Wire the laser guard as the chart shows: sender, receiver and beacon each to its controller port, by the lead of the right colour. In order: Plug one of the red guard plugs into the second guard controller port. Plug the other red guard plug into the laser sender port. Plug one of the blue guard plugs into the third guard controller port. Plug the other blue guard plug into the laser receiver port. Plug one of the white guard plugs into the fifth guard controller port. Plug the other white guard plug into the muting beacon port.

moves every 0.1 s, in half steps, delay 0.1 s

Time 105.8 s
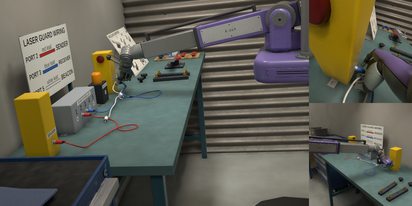C517 R439622748458591507516500599009t517527604i518567605m506536586r492531578l482532570e481574707

R531460496t500495500i499503500m500501502
R538456494t500494500i500504500m500500499
R538460494t499492500i499505500
R528470496t498487501i498509502
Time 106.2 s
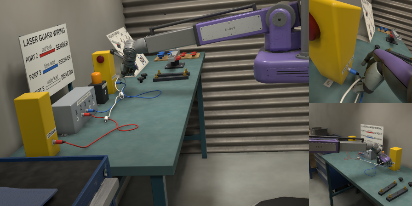C517 R445614747458591507516500599019t517521605i517573605m506537588r492531578l482532570e486568706

R517482499t497484505i498510508
Rt498480510i499511512
Rt499490512i499510513
R503498500t500496510i500510508
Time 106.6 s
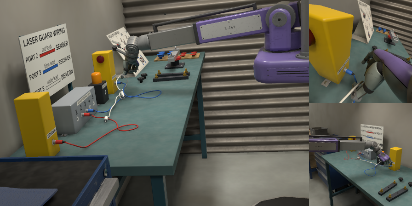C517 R447611746458591507516500599045t515501614i515586616m506537587r492531578l482532570e490564705

Rt502498505i501510502
Rt503494503i501509499
Rt503491501i500509498
Rt499492500i500506498
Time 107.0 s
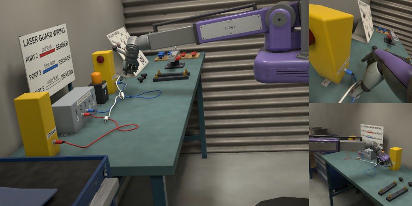C517 R447611746458591507516500599057t516496622i515599620m506537587r492531578l482532570e490564705

hold
hold
hold
R503494494496500502500
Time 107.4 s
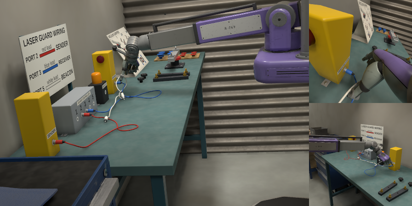C517 R447611746458591507516500599065t515490622i515603619m506537587r492531578l482532570e490564705

R504490490490500502500
R505482480483500504500
R507476471476500506500
R512468457471500509500
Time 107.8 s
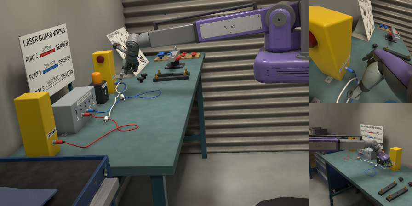C517 R448610743457590500517508598065t515490622i515603619m506537587r492531578l482532570e491562705

R517462445469500510500
R521458435474502511500
R526458429481502510500
R536462427495502509500
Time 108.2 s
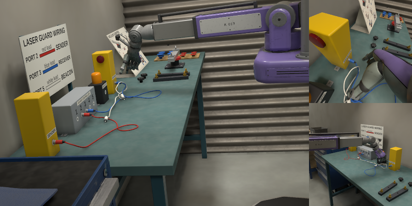C517 R450603732451586485516527595065t515490622i515603619m506537587r492531578l482532570e496553703

R544468427506502508500
R551476428516502506500
R556482432523502504500
R552488442526500501500
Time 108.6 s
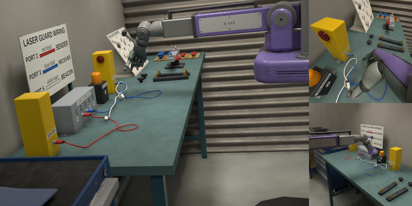C517 R459597718446584490517522596065t515490622i515603619m506537587r492531578l482532570e506550689

R544492451523500502500
R532494464516500501500
R523496478510500501500
R512498489506500500500
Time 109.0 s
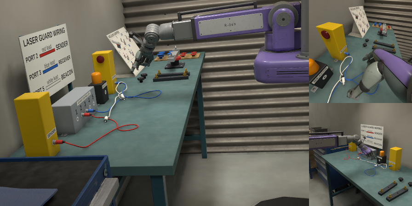C517 R466595709445584502517509598065t515490622i515603619m506537587r492531578l482532570e516551675

hold
hold
hold
R495504490500490500500t500505500i500497501
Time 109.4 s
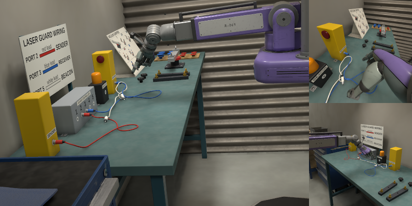C517 R467595708445584503517507598065t515490622i515603619m506537587r492531578l482532570e518552673

R487512475500478500500t500508500i500494502
R476522457501462499500t500511500i500491502
R469528445503452500500t500510500i500490503
R463532437504444498500t500510495i500491499
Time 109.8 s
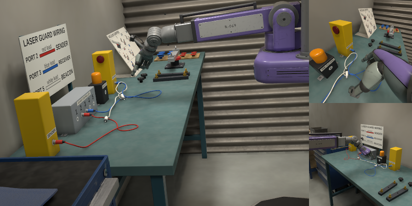C517 R464599702446584494499506600052t515500622i515596621m506537587r492531578l482532570e518554672

R461532433503440497500t500511488i500492494
R459534429504438496500t500510487i500491489
R458534427504438496500t501509489i501491485
R456536426505438494500t501509493i501490489
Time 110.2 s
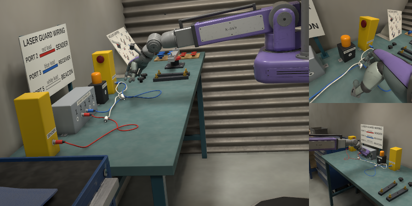C517 R456606688455586477461504592032t516513610i515584614m506537587r492531578l482532570e518559670

R456536426508438494500t501509495i501490494
R455534425510440492500t501510497i501490498
R455536422512440492500t501510499i501490500
R455540422512442492500t501510500i502489500
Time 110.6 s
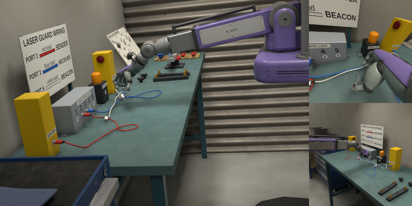C517 R447613673471590467428502569014t517525604i517572605m506537587r492531578l482532570e510565668

R458542424514444494500t500502499i501496498m500499499r500500499l501500500
R465540434511454497500t500494500i500499500m500500501l500500501
R476536449507466498500t500496500i500498500m500500501
R487528470503478500500t500501500l500500501
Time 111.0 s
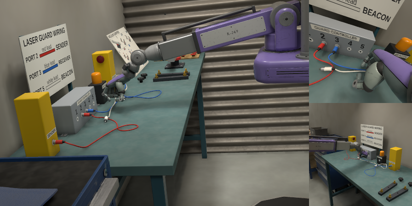C517 R440622659486594468409500541009t517527604i518565605m506536587r492531578l482532570e499570664

R493516483t500504500
R498506493499496501500t500505500
Rt500502499i500497498m500500499l501500500
Rt501509496i502490494m500499496r500499497l501500497
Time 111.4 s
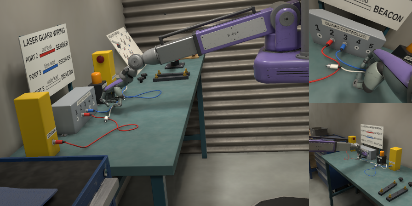C517 R439625655488594468406500534004t518531604i518563605m506536587r492531578l482532571e496574662

Rt500501500i500501500m500500499r499500500l500501500
Rt500500501i499503502m500500501r500500501
hold
Rl501500501
